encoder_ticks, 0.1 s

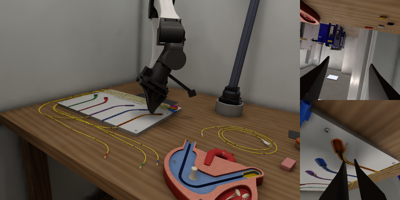R joints 41 -10 134 53 119 81, 254 -188 855, 36 -32 -88, 65 76 -1, 17. L joints -6 -42 154 3 77 -6, 355 299 945, 90 -12 -41, 14 99 1, 75. Camera 782 154 1089, -79 -53 -31, -57 82 5
2517,1932,3570,2646,3398,2968,17,1979,1569,3799,2081,2929,1978,75

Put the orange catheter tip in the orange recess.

2537,1960,3544,2699,3403,3092,17,1979,1569,3799,2081,2929,1978,75
